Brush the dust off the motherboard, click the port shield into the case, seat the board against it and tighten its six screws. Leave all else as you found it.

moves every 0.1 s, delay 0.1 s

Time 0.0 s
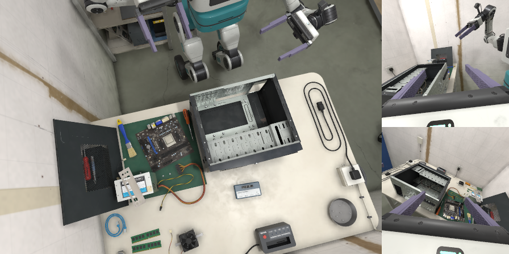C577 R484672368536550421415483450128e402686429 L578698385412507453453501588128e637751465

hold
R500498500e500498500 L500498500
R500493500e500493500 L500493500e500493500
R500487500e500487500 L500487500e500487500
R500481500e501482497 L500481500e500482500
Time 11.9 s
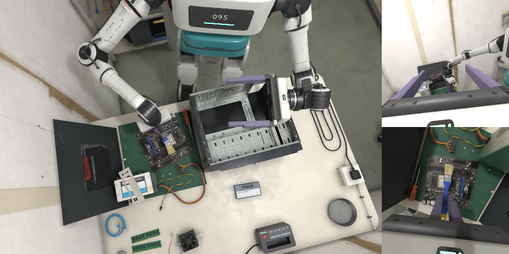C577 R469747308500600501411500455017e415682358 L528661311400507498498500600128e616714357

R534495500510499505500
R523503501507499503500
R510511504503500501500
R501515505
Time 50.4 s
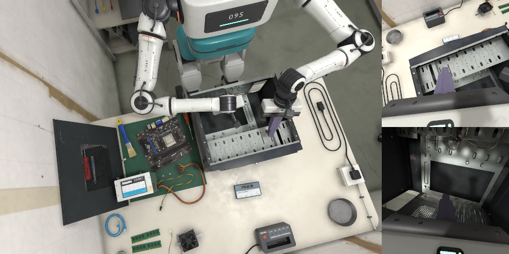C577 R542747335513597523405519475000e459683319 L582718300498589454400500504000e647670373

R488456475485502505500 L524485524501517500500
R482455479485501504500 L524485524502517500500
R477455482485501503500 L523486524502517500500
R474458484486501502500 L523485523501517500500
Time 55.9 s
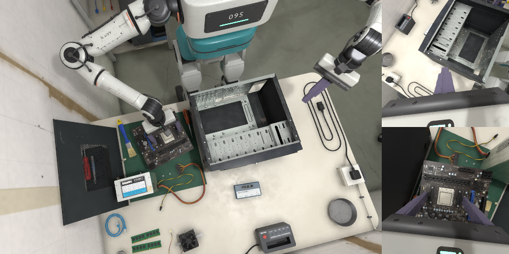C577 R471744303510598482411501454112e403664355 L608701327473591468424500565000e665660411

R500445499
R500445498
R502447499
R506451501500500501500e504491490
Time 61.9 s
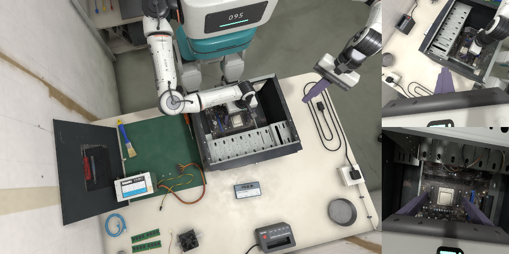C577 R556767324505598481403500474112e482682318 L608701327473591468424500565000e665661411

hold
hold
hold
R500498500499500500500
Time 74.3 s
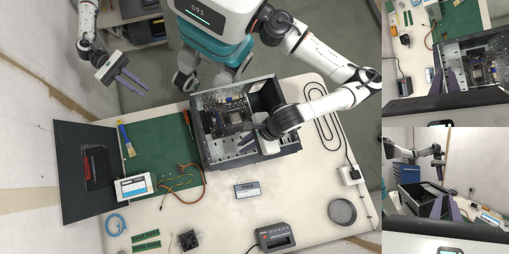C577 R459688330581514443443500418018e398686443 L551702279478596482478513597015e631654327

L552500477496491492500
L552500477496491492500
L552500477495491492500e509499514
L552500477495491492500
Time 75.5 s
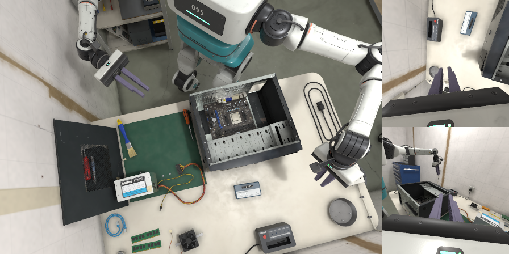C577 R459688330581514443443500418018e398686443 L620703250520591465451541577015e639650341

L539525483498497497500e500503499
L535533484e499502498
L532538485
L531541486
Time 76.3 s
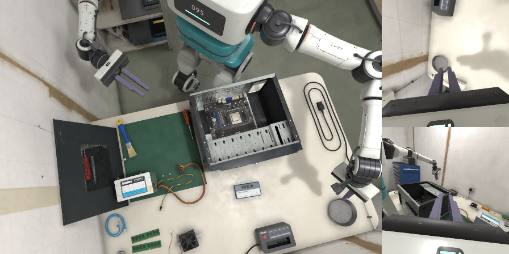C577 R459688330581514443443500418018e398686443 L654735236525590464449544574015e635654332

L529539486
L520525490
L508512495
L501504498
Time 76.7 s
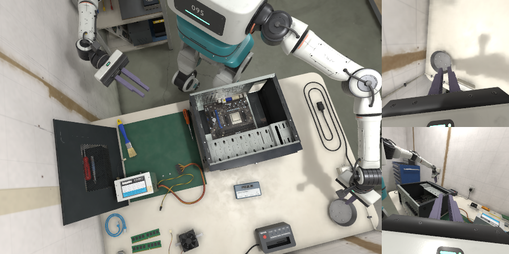C577 R459688330581514443443500418018e398686443 L663746232525590464449544574015e629659325

hold
hold
hold
hold
R500502500 L500502500
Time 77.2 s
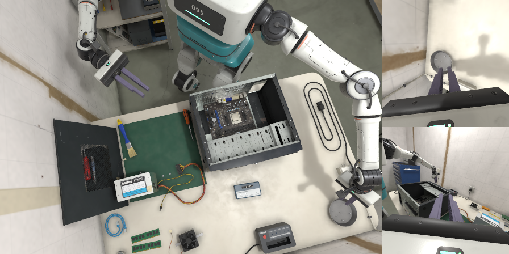C577 R459688330581514443443500418018e398686443 L663747232525589463449545574015e629659325

R500509500e500508500 L500509500e500508500
R500517500e500517500 L500518500e500517500
R500523500e500522500 L500523500e500522500
R500524500e501523500 L500524500e499522499
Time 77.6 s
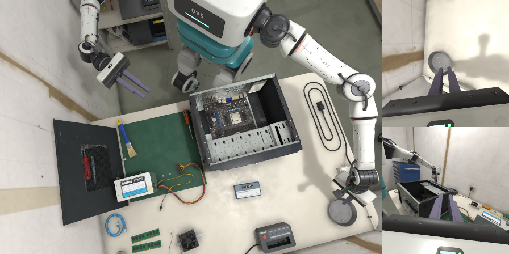C577 R459695330581514443443500418018e398692443 L663754232525589463449545574015e629666324

R500524500e501522500 L500523500e499521499
R500519500e500519500 L500519500e500519500
R500511500e499515499 L500511500e502515502
hold
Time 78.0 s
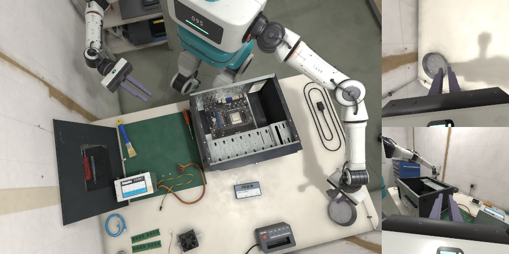C577 R459703330581514443443500418018e398701443 L663762232525589463449545574015e629674324

hold
hold
L500501500
hold
L501504498
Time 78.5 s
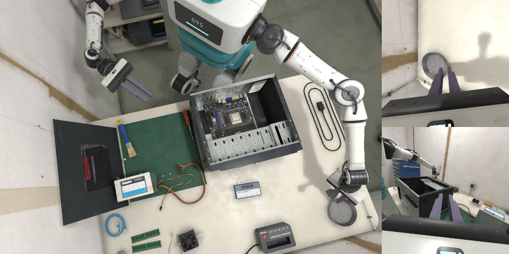C577 R459703330581514443443500418018e398701443 L663762232525589463449545574015e629674325

L503511496
L503515494
L503515494
L504513494
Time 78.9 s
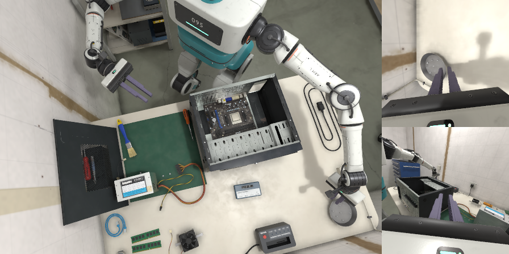C577 R459703330581514443443500418018e398701443 L664766230525590463449544574015e625678320

L504511495
L502508497
L501504498
hold
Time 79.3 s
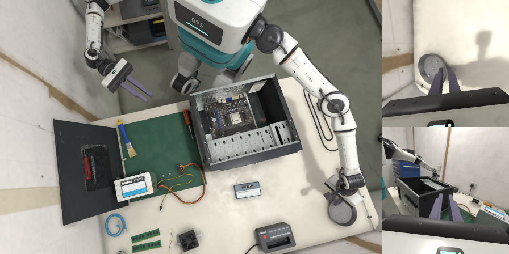C577 R459703330581514443443500418018e398701443 L665771228525590463449545574015e622682317

hold
L500500500500500500497
hold
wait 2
L500500500500500500496
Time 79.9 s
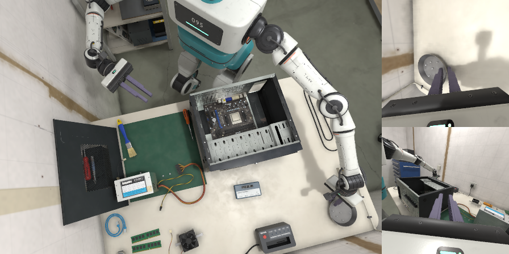C577 R459703330581514443443500418018e398701443 L665771228525590463449545574012e621682317

hold
L500500500500500500497
hold
L500500500500500500497
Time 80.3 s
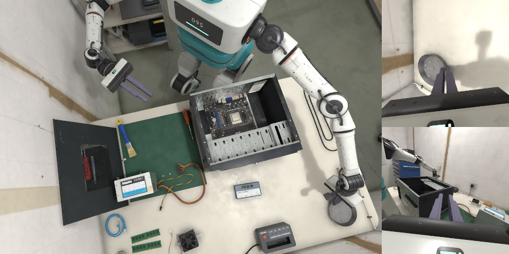C577 R459703330581514443443500418018e398701443 L665771228525590463449545574006e621682317

hold
hold
hold
R500498500 L500498500
R500491500e500491500 L500491500500500500509e500489500
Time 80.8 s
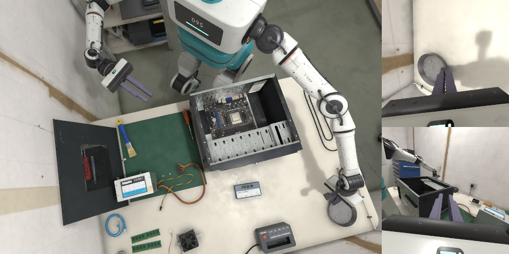C577 R459703330581514443443500418018e398701443 L665771228525590463449544574003e622682317

R500483500e500482500 L501482500e500481500
R500477500e500477500 L501476500e501476501
R500476500e499477500 L501475501e503475502
R500477500e499479500 L500477500e503477502
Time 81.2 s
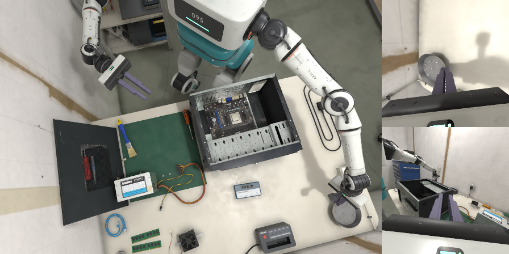C577 R459693330581514443443500418018e398692443 L665761228525590463449544574004e622672317

R500482501e500482500 L500481500e501482501
R500489500e502485501 L500489500e497486498
R500496500 L500496500e497494498
hold
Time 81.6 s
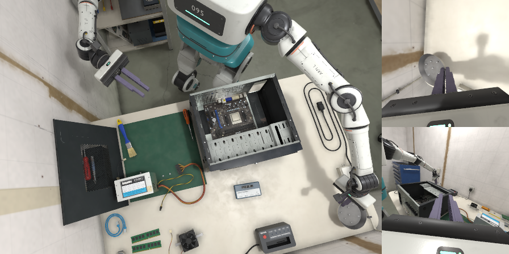C577 R459688330581514443443500418018e398686443 L665756228525590463449544574004e621667317

hold
hold
hold
L500477499499500499490
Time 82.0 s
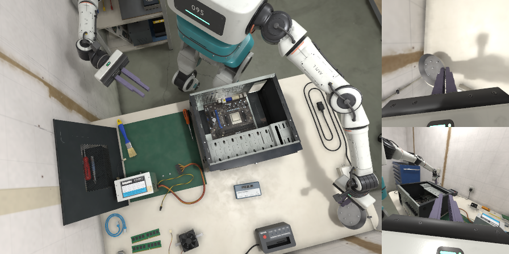C577 R459688330581514443443500418018e398686443 L665756228525590464449544574004e621667317

L500456499
L500447501
L500448500
L500449500
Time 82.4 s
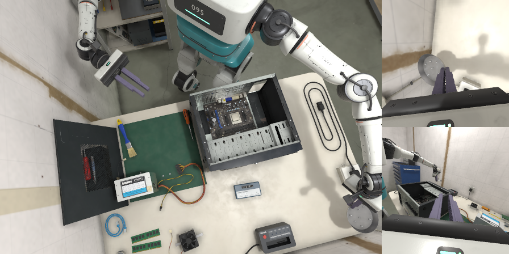C577 R459688330581514443443500418018e398686443 L665735228526589463449545573003e629658324

L499450500
L494454501500502500500
L488461503500504500500
L476474508500508500500
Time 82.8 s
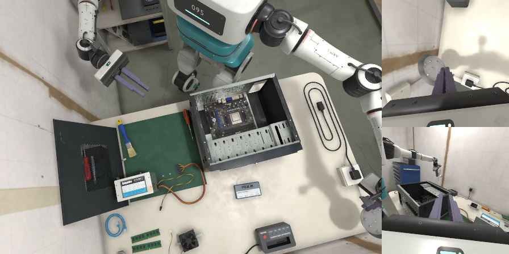C577 R459688330581514443443500418018e398686443 L661713229524589462453545576003e632656328

L464486512500512500500
L455494514500515500500e515499523
L450499516500517501500
L448501516500517501500
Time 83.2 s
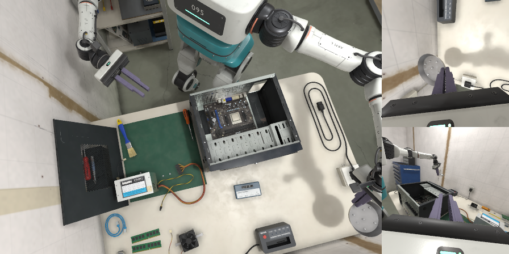C577 R459688330581514443443500418018e398686443 L644711234516589457469546583003e638654338

L448501517501517501500
L448501517501517501500
L448501517500517501500
L448501517500517501500e503501507
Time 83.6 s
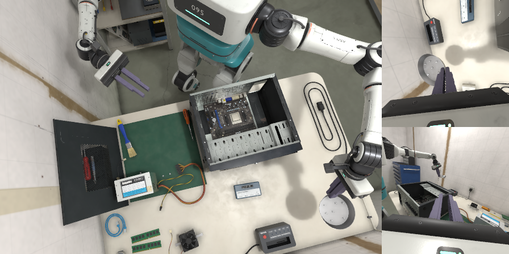C577 R459688330581514443443500418018e398686443 L622711242505589455491546589003e640653344

L448500518501517501500e502504504
L448500518501517500500
L448501518500517500500
L448501518500517501500
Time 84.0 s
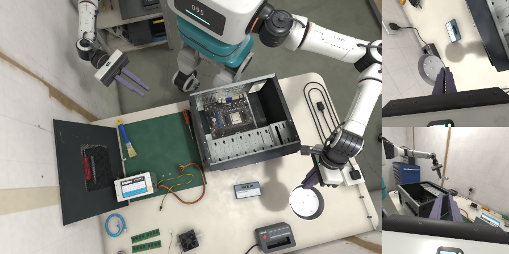C577 R459688330581514443443500418018e398686443 L596711250493589455516545588003e641654345

L449500518500517501500
L450499517500517501500
L449499518500517500500
L449499518500517500500
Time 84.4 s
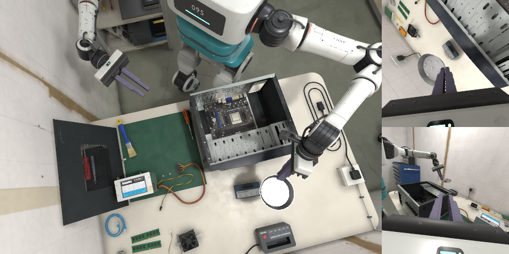C577 R459688330581514443443500418018e398686443 L576711257483589458536545582003e639653341

L450499518500517500500
L450500518500517501500
L450500519500517501500
L450499519500517501500
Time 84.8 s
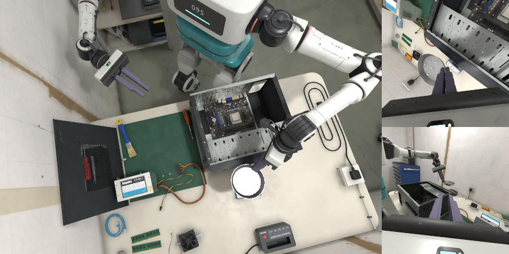C577 R459688330581514443443500418018e398686443 L554711265472589464556545570003e635655332

L450499519500516500500
L450499519500516500500
L453499517500516501500
L469500512500511501500
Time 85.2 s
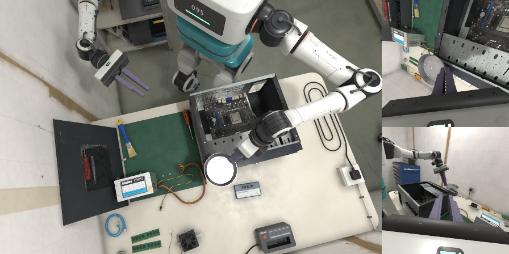C577 R459688330581514443443500418018e398686443 L532711273465589473571545554003e626657320

L486499506500505501500
L495499502
hold
hold
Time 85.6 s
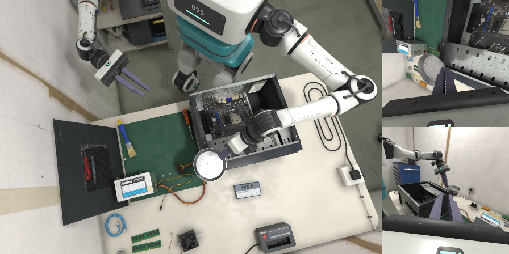C577 R459688330581514443443500418018e398686443 L528711275463589474573545551003e624658318

hold
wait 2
B500500503
B500500510
R500500500 B500500520
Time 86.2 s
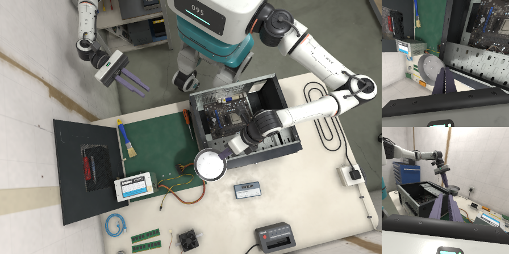C577 R460688329582514444444500417018e398686441 L530711275463589474573545552003e625658319

L501499500 B500500531
B500500541
R501500499 L501499500 B500500550
L501500500 B500500558
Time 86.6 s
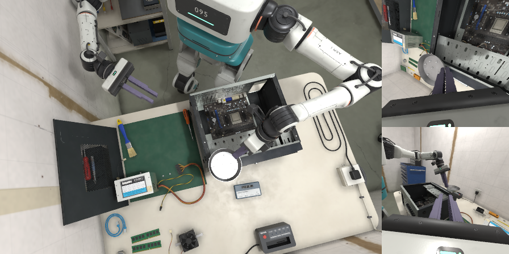C577 R474688320589514456456500410018e396686425 L551710277467589469564545562003e636658332

L501500500 B500500565
B500500570
B500500574
B500500577
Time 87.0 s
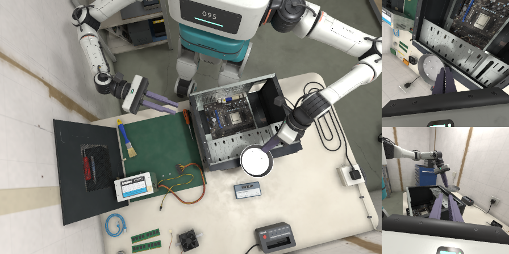C577 R493688312596514474474500403018e398686397 L577711284474589463552545573003e652658358

B500500578
B500500578
B500500576
B500500573
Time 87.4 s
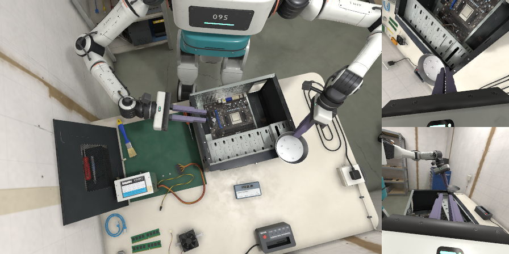C577 R519688307599514498498500400018e406686367 L608711300483589458533545583003e663658389

R500500500500500500500 B500500568
B500500562
B500500554
B500500546
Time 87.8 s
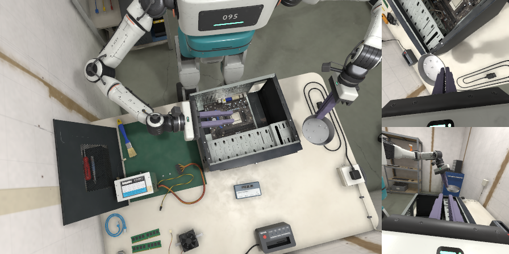C577 R541688308598514517517500401018e418686345 L629711318492589455516545588003e666658416

R499500500 B500500537
B500500527
R499500500 L499499499 B500500516
R498500500
